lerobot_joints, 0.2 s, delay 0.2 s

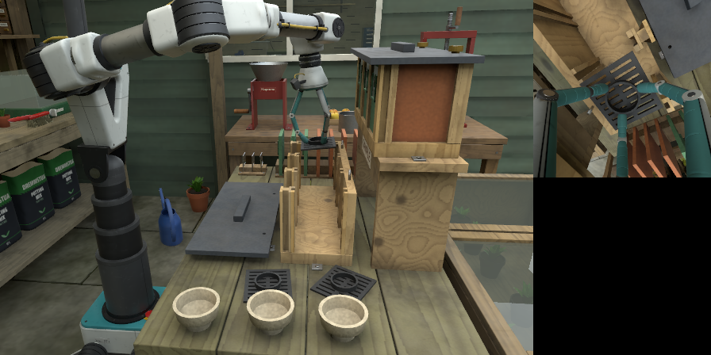R joints 109 15 -106 67 -76 81 112, 648 17 209, 12 0 -99, -46 89 -5, 51, tips 0 -31 199, 28 16 199, -28 17 199. Torso joints 338. Base. Camera 607 -1057 500, -10 93 -36, 100 9 -2
{"j1.pos": 108.7, "j2.pos": 15.0, "j3.pos": -106.0, "j4.pos": 66.6, "j5.pos": -76.5, "j6.pos": 81.0, "j7.pos": 111.8, "grip.pos": 29, "thumb_x.pos": 0.0, "thumb_y.pos": -30.6, "thumb_z.pos": 198.8, "index_x.pos": 27.8, "index_y.pos": 16.3, "index_z.pos": 199.2, "middle_x.pos": -28.0, "middle_y.pos": 16.5, "middle_z.pos": 199.3, "t1.pos": 338.2, "forward.pos": 0.0, "left.pos": 0.0, "turn_left.pos": 0.0}

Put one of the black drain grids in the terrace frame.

{"j1.pos": 102.1, "j2.pos": 14.8, "j3.pos": -108.5, "j4.pos": 67.0, "j5.pos": -80.1, "j6.pos": 74.6, "j7.pos": 113.5, "grip.pos": 20, "thumb_x.pos": 0.0, "thumb_y.pos": -21.0, "thumb_z.pos": 196.8, "index_x.pos": 12.4, "index_y.pos": 9.8, "index_z.pos": 195.2, "middle_x.pos": -13.6, "middle_y.pos": 8.2, "middle_z.pos": 195.3, "t1.pos": 338.0, "forward.pos": 0.0, "left.pos": 0.0, "turn_left.pos": 0.0}
